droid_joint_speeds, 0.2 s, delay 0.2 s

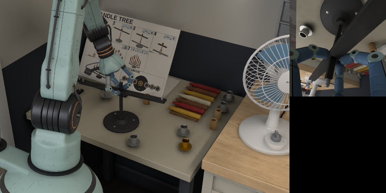R joints -18 9 126 -37 46 46, 349 15 139, 6 -39 -92, 100 2 5, 18, tips 0 -26 132, 7 9 129, -9 9 131. Torso joints 222. Base. Camera -849 -716 1039, 74 39 -55, 48 -88 2

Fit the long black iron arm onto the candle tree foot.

[-0.03, 0.32, 0.01, -0.26, -0.12, 0.36, 0.98, 0.000, -0.001, -0.005, 0.006, 0.001, 0.007, 0.001, -0.001, -0.006, 0.000, 0.000, 0.000, 0.00]
